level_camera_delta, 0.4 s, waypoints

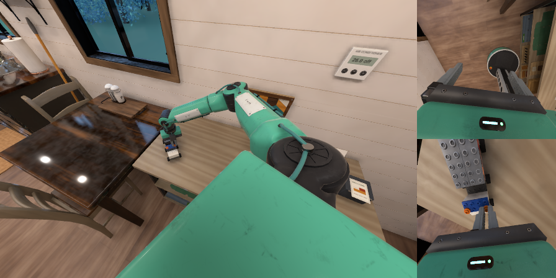R -215 679 557, 0 100 1, 92 0 38, 8. L -502 297 -110, 0 100 0, 70 0 72, 110. Base. Head -46 49. Camera 797, 0 75 66, 100 0 0

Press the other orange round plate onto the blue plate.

R501512498499500499492 L500500501500500500500 B500500500
